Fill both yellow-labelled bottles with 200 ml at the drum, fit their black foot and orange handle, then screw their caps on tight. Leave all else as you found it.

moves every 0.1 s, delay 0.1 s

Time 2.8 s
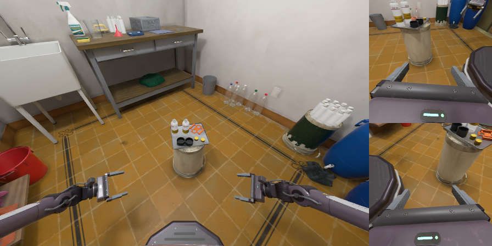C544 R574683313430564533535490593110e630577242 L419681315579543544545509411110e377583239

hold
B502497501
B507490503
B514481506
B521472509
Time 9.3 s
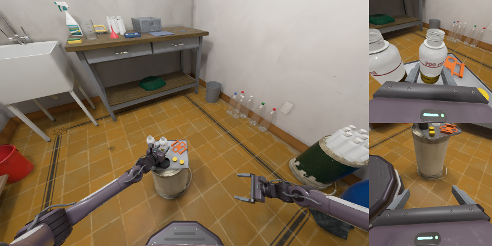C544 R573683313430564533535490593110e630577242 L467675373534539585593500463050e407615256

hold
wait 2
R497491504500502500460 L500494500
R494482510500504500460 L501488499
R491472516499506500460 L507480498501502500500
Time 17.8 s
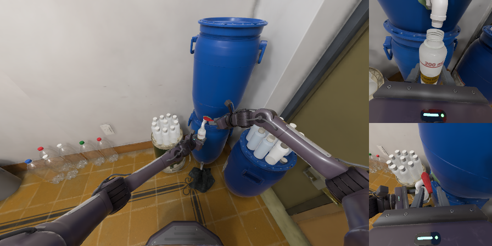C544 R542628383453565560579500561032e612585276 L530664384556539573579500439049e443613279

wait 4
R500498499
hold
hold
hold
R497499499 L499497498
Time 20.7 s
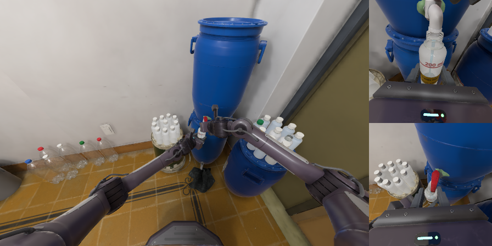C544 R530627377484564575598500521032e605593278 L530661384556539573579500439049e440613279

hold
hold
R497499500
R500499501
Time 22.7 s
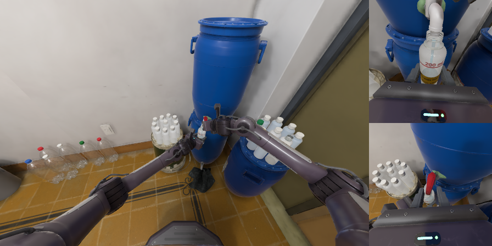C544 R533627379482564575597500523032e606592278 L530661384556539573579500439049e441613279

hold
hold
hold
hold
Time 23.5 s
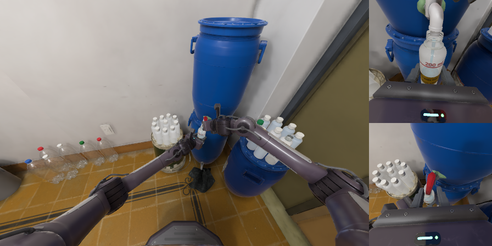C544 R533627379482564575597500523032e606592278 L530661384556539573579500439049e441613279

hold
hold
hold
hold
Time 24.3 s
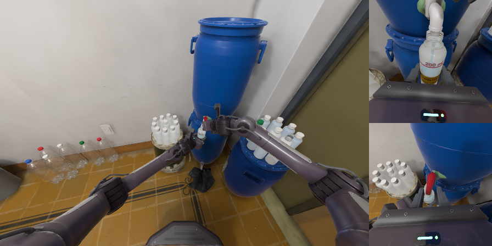C544 R533627379482564575597500523032e606592278 L530661384556539573579500439049e441613279

hold
hold
hold
hold
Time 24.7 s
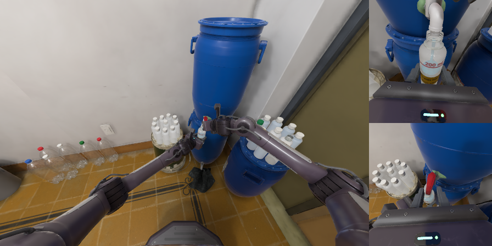C544 R533627379482564575597500523032e606592278 L530661384556539573579500439049e441613279

hold
hold
hold
hold
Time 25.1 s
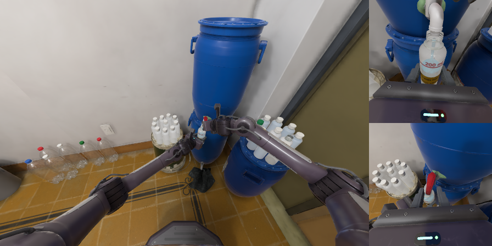C544 R533627379482564575597500523032e606592278 L530661384556539573579500439049e441613279

hold
hold
hold
hold
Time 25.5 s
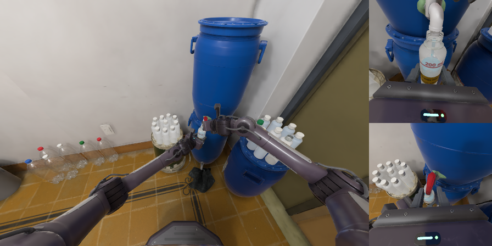C544 R533627379482564575597500523032e606592278 L530661384556539573579500439049e441613279

hold
hold
R507499499500494500500
R514499500500488500500
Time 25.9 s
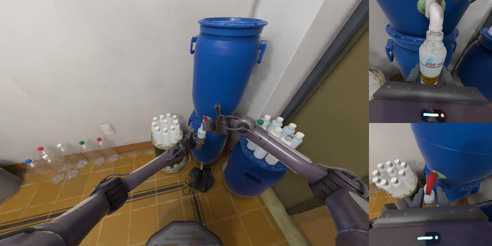C544 R533627379481564574597500524032e606592278 L530661384556539573579500439049e441613279

R516498501500486500500
R515498504500486499500
R513499506501486500500
R514499508501487500500
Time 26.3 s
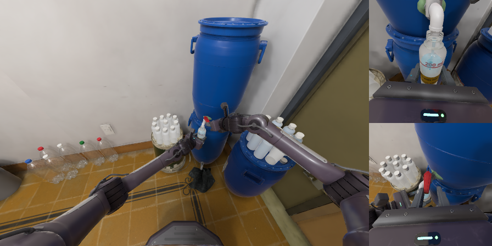C544 R539627380466565568589500545033e612588274 L530661384556539573579500439049e441613279

R514499512500487499500
R513499513500488499500
R508499509501493500500
hold
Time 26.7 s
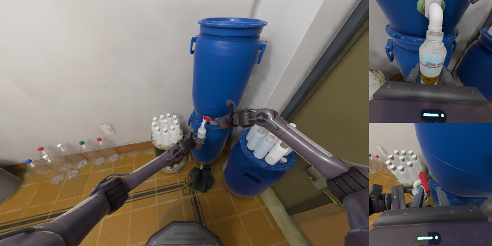C544 R543627384452565560579501562033e612585276 L530661384556539573579500439049e441613280

R504498505
R503498504
R499498501
R494498498
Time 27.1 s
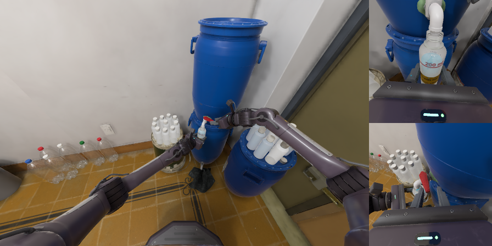C544 R544627384452564559578501563033e612585276 L530661384556539573579500439049e441613280

R494499498
R496499497
hold
hold
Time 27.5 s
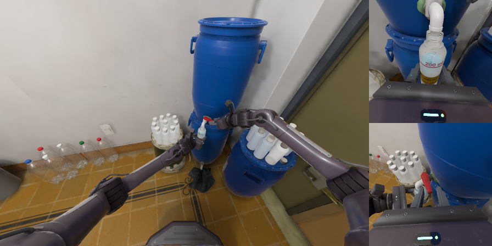C544 R542627383453564561579500561032e612585275 L530661384556539573579500439049e441613279

hold
hold
R504493494 L499502499
R508486486 L499505499
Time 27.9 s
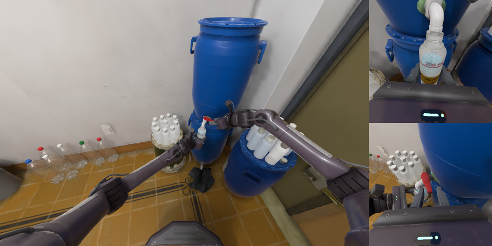C544 R542627382453564561579500561032e612585275 L530661384556539573579500439049e440613279

R509480475 L500506499
R508477466 L499506498
R505478461 L493503492
R501480461 L488499484
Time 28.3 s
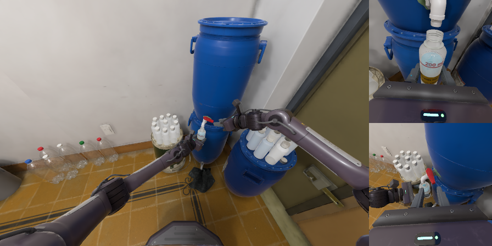C544 R546618371453564561579500561032e619581268 L530664383556539573579500439049e442614279

R499485467 L482496477
R498490477 L478492472e469508479
R498494489 L477488472e467506478
R499498496 L479483474
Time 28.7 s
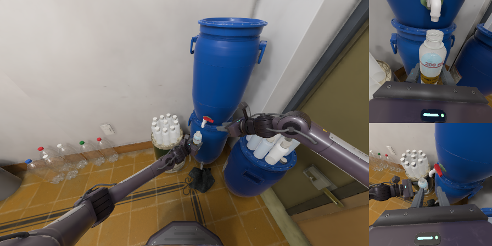C544 R546613359453564561579500561032e626575259 L522662373556539573579500439049e430617272

L483484479
L488487485
L494493492
hold
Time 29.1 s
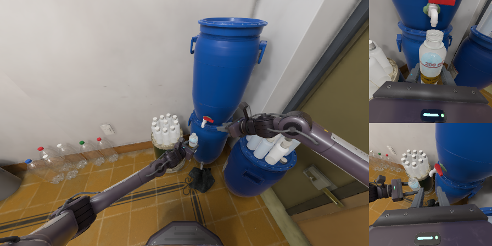C544 R547613358453564561579500561032e626575258 L515657365556539573579500439049e419617266

hold
hold
hold
B499501502
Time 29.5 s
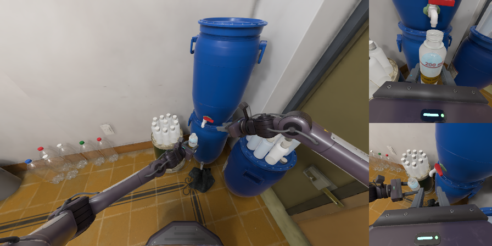C544 R547613358453564561579500561032e626575258 L515657364556539573579500439049e418617265

B495502508
L499498499 B489505516
B483508524
B477510532
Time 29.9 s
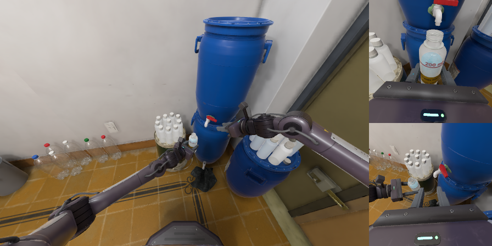C544 R546613358453564561579500561032e627575257 L515657364556539573579500439049e419617266

R499498499 B472512540
B467514547
B462516554
B458517560
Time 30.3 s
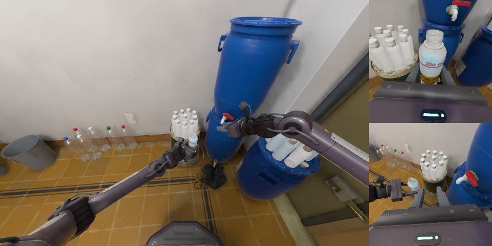C544 R546613358453564561579500561032e628575257 L515657364556539573579500439049e420617268

B455518565
B452519570
B449520574
B446521577
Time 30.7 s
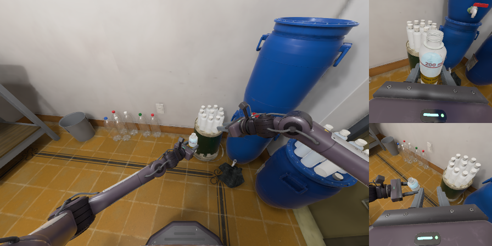C544 R547613358453564561579500561032e629575257 L515657364556539573579500439049e421617270

B444521579
B444521580
B444521580
B444522580
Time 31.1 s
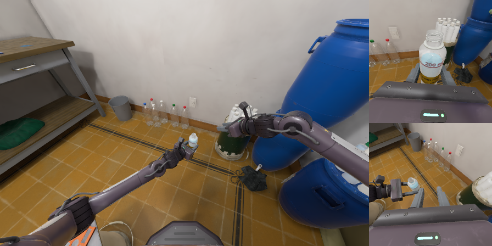C544 R547613358453564561579500561032e629575257 L515656364556539573579500439049e421617271

B445522579
B446521577
B448520574
B451519569
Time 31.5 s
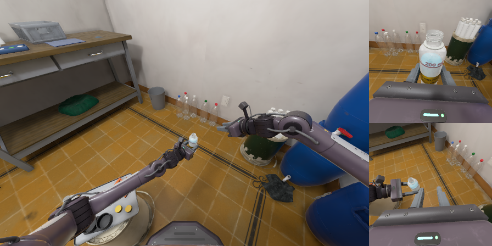C544 R547613358453564561579500561032e629575257 L516657364556539573579500439049e421617270

B455518565
B459516560
B463515554
B467514547
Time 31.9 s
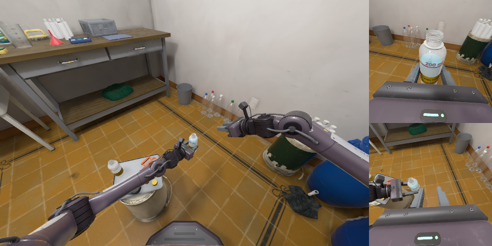C544 R547613358453564561579500561032e629575258 L515657365556539573579500439049e421617269

B472512540
B478510533
B484507525
B489505517
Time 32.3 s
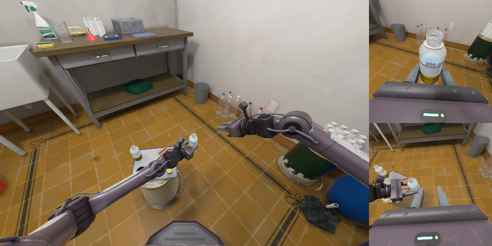C544 R547613359453564561579500561032e627575258 L515657365556539573579500439049e419617267

B494503508
hold
hold
hold
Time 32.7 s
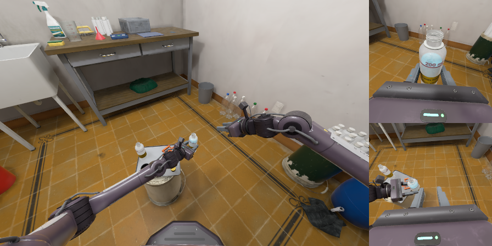C544 R547613359453564561579500561032e626575258 L515657365556539573579500439049e418617265

hold
hold
hold
hold
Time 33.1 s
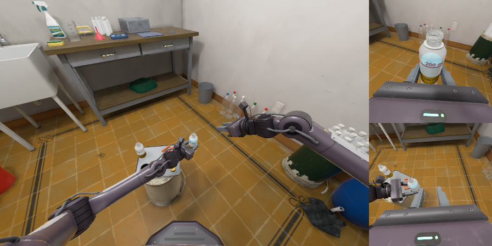C544 R547613358453564561579500561032e626575258 L515657365556539573579500439049e418617265

L489499496500497500500
L477500493500493500500
L465501489500490500500
L456501486501487499500
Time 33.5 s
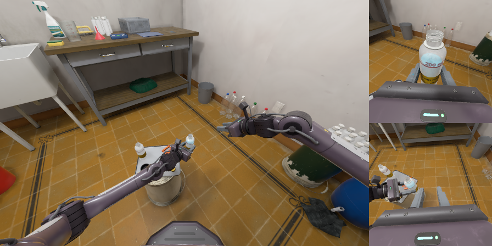C544 R547613358453564561579500561032e626575258 L509657362551539577583500445049e415617262

L451501484501485499500
L449502484500484500500
L449502484500484500500
L449502484500485500500
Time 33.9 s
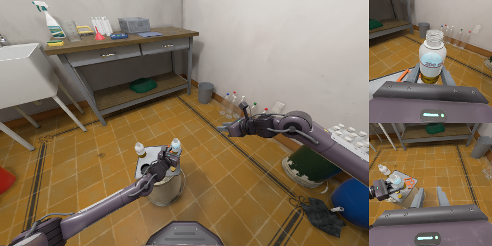C544 R547613358453564561579500561032e626575258 L487658356532539586594500465049e406616251

L448502484501485500500
L448502484501484500500
L450503484500484500500
L453503486500486500500
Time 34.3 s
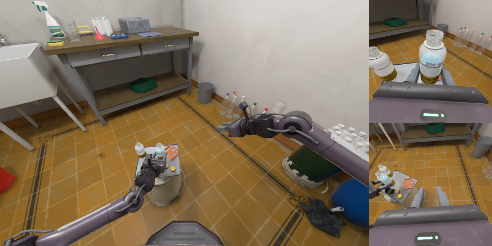C544 R547613358453564561579500561032e627575258 L465659348511539591599500488049e398613241

L466506493501490500500
L480508501501494500500
L491506503500497500500
hold
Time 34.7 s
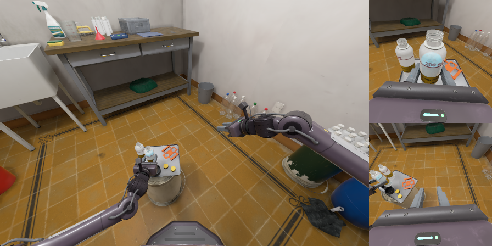C544 R547613358453564561579500561032e627575258 L452662346499539592600500501049e396611237

hold
hold
hold
hold
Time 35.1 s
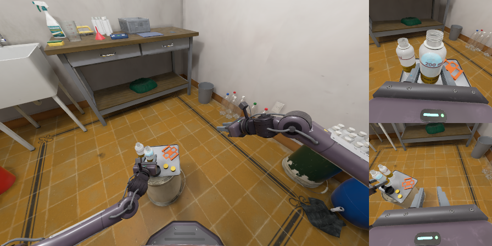C544 R547613358453564561579500561032e627575258 L452662346499539592600500501049e396611237

hold
L501498500
hold
L501499499
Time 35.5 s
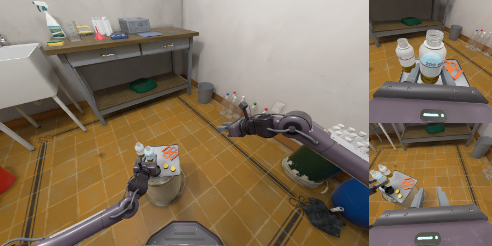C544 R547613358453564561579500561032e627575258 L452662347499539592600500501049e396611237

hold
hold
L500502507
L500507516
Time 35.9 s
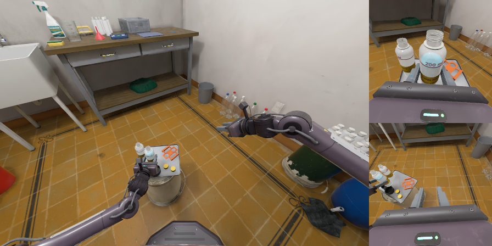C544 R547613358453564561579500561032e627575258 L452663347499539592600500501049e396611237

L500512525
L501516528
L501519521
L501520510
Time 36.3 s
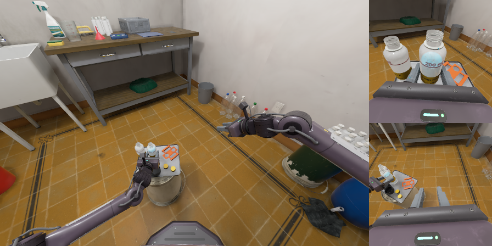C544 R547613358453564561579500561032e627575258 L452669358499539592600500501049e401615242

L500516502
L500509500500500500512
L500503499
hold
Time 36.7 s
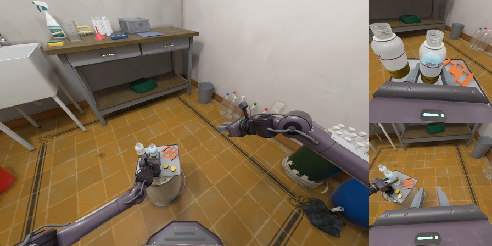C544 R547613358453564561579500561032e627575258 L453675360499539592600500501049e405617245

L499502499
hold
hold
hold
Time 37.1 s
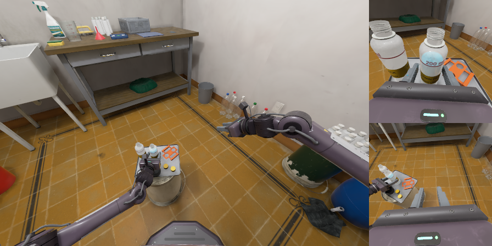C544 R547613358453564561579500561032e627575258 L452676359499539592600500501061e406617245

hold
L500499499
hold
hold
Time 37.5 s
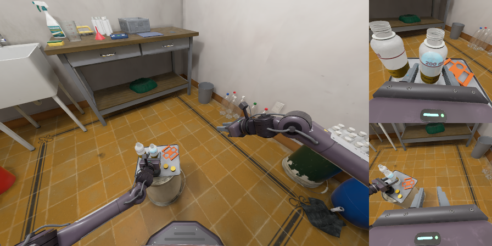C544 R547613358453564561579500561032e626575258 L452676359499539592600500501061e406617245

hold
L500498490
L500496480
L500490471
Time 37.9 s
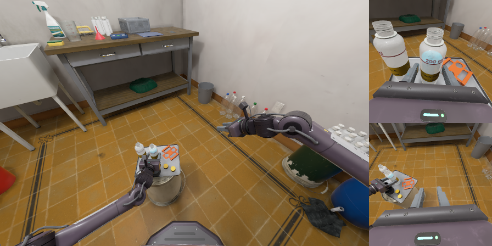C544 R547613358453564561579500561032e626575258 L453675356499539592600500501061e405617244

L496483468
L481485477
L465490490
L458499497
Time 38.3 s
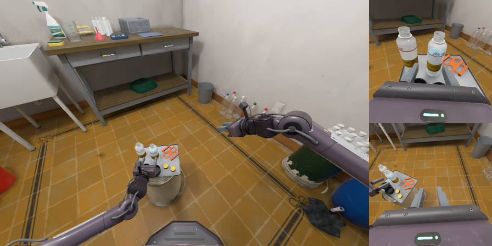C544 R547613359453564561579500561032e626575259 L447669346499539592600500501061e397612237

L459506499
L471509504
L485508509
L494505507
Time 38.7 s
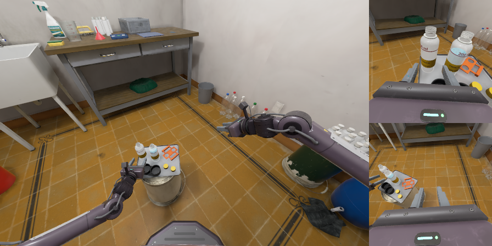C544 R547613359453564561579500561032e627575259 L432672347499539592600500501061e390604235

L498501502
L500499500
hold
hold
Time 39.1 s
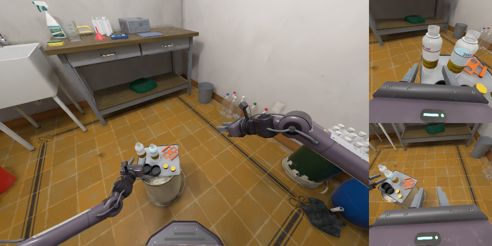C544 R547613359453564561579500561032e627575259 L432673348499539592600500501061e390605236

hold
L500502509
L499504519
L499504526
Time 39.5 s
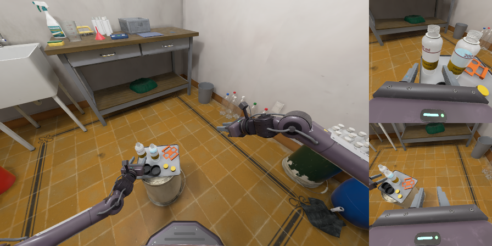C544 R547613359453564561579500561032e627575259 L432674351499539592600500501061e391606237

L499504527
L500502521
L500500512
L500499505
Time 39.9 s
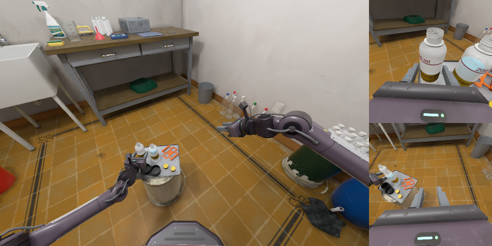C544 R547613358453564561579500561032e627575258 L431675361499539592600500501061e395609242

hold
hold
L500499499500500500485
hold
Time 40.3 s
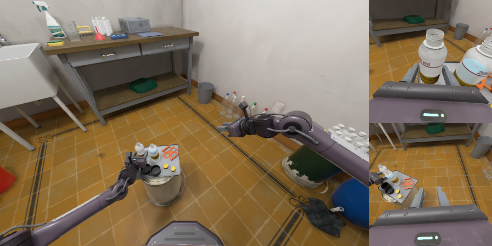C544 R547613358453564561579500561032e627575258 L431675362499539592600500501061e395610243

L500500500
hold
hold
hold
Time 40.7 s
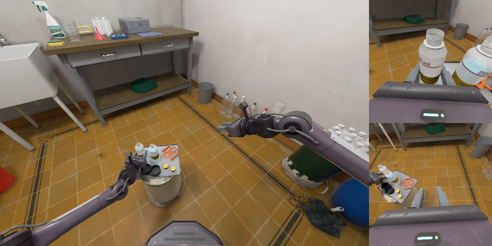C544 R547613358453564561579500561032e627575258 L431675362499539592600500501049e395610243

hold
hold
hold
hold
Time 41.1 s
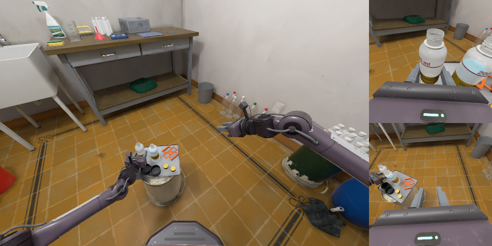C544 R547613358453564561579500561032e627575258 L431675362499539592600500501048e395610243

L500493499
L500486498
L500478489500502500500
L500475477500504500500
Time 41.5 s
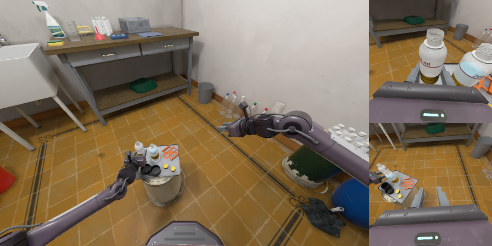C544 R547613358453564561579500561032e627575258 L431671361499539592600500501048e394608243

L502478463501507500500
L506483455501509500500
L518486458500509500500
L531487467500509500500
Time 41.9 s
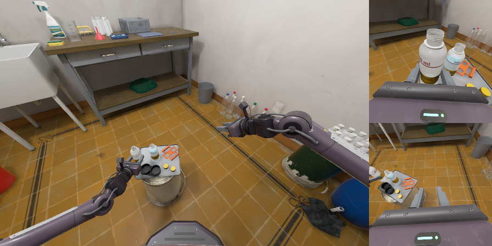C544 R547613359453564561579500561032e627575259 L434663345509539592599500490048e384597236

L543489482500509500500
L550491496500509500500
L554492503501509499500
L554491505501509499500
